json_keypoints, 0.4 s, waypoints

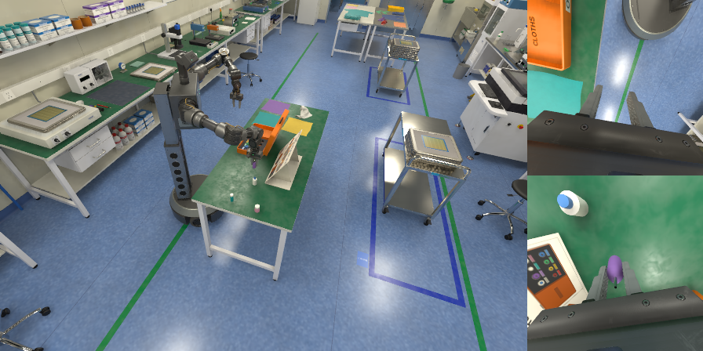R 506 -369 93, 0 0 -100, -88 47 0, 26. L 430 299 202, 0 0 -100, -88 47 0, 44. Base. Camera 287 -1807 1377, 15 71 -69, 99 -15 5
{"right": {"points": [506.0, -369.2, 212.7, 526.6, -379.9, 92.8, 486.3, -358.4, 92.6]}, "left": {"points": [429.4, 299.0, 322.2, 401.5, 314.2, 202.1, 458.4, 283.9, 202.3]}, "base": [0.0, 0.0, 0.000]}

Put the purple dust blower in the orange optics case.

{"right": {"points": [491.3, -238.7, 249.2, 509.7, -248.5, 129.2, 473.0, -229.0, 129.2]}, "left": {"points": [429.5, 299.3, 322.5, 401.7, 314.5, 202.4, 458.6, 284.2, 202.7]}}
